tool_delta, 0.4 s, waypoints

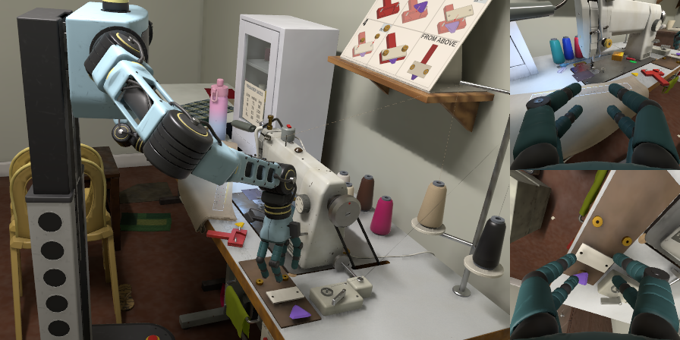R 113 662 992, 13 99 -9, 57 0 82, 49, tips 19 -33 131, 19 33 131, -19 34 131, -19 -33 131. L -175 642 1536, 94 26 -21, -22 0 -98, 36, tips 19 26 131, 19 -26 131, -19 -26 131, -19 26 131. Base. Camera 738, 3 39 92, 100 -8 0

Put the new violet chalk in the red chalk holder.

R412458533504480517501t500500500i500500500m500500500r500500500 L500499500500500500501t500500500i500500500m500500500r500500500 B500500500
